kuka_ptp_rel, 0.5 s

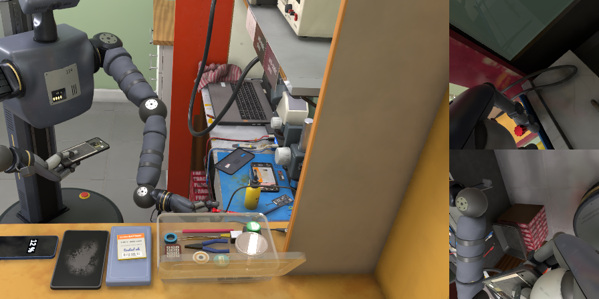R joints 127 88 -142 131 -39 38 -83, 381 -157 881, 7 99 16, 18 14 -97, 1, tips 15 37 124, 21 53 125, 4 53 126, -12 50 120, -27 49 109. L joints 73 -8 -114 42 -7 -77 26, 755 53 776, 55 83 9, -83 55 -1, 19, tips 13 -28 124, 26 -52 126, 8 -72 127, -10 -42 59, -21 -40 54. Torso joints 512. Camera 1371 -853 1711, -47 69 -55, 78 61 10

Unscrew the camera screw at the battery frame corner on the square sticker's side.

R: GRIP(0.0)
R: SET_thumb({thumb_x 0.3, thumb_y -1.0, thumb_z 0.8})
R: SET_ring({ring_x 0.4, ring_y -1.9, ring_z -1.4})
L: PTP_REL {A1 0.09, A2 0.24, A3 -0.04, A4 0.38, A5 0.02, A6 -0.13, A7 0.03}
L: GRIP(25.3)
L: SET_middle({middle_x 0.9, middle_y -9.6, middle_z 0.0})
